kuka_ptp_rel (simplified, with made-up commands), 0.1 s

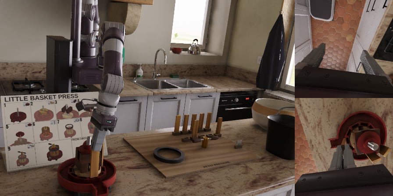R joints 112 61 15 55 -15 46 -103, -185 -680 181, -20 0 -98, -2 100 0, 8. L joints 60 -9 29 120 0 40 -60, 189 415 354, 0 0 -100, 0 100 0, 94. Torso joints 996. Base. Camera -545 -1575 623, 50 82 -26, 86 -50 10

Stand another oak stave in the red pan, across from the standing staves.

R: PTP_REL {A1 0.11, A2 -0.38, A3 0.35, A4 0.50, A5 -0.11, A6 -0.47, A7 0.06}
R: GRIP(0.0)
